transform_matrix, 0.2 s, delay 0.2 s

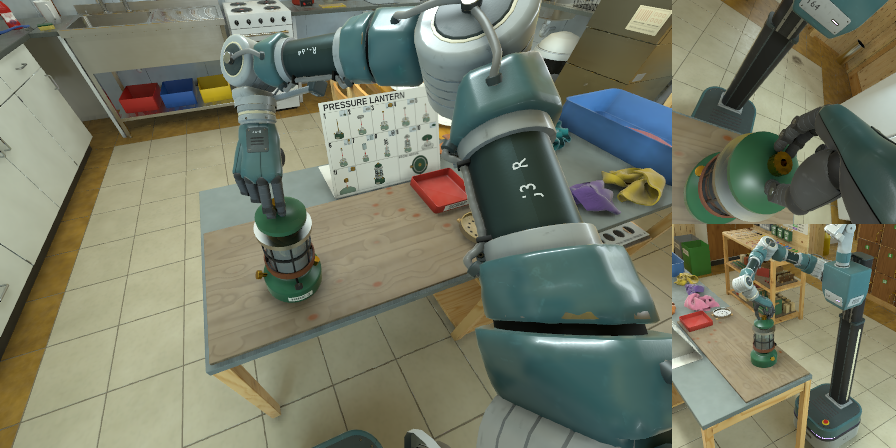R 510 -51 281, 1 0 -100, -97 26 -1, 32, tips 15 23 124, 23 70 126, 6 70 125, -10 40 66, -21 39 60. Base. Head -20 48. Camera 129 -29 625, 63 -23 -74, -34 -94 0
matrix: -0.260 -0.966 0.008 0.510 -0.966 0.260 -0.003 -0.051 0.001 -0.009 -1.000 0.281; gripper: 0.032; thumb: 0.015 0.023 0.124; index: 0.023 0.070 0.126; middle: 0.006 0.070 0.125; ring: -0.010 0.040 0.066; little: -0.021 0.039 0.060
base: 0.000 0.000 0.000
head: -0.347 0.836

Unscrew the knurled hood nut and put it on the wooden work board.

matrix: -0.942 -0.337 0.011 0.509 -0.337 0.942 -0.006 -0.054 -0.009 -0.010 -1.000 0.281; thumb: 0.015 0.022 0.124
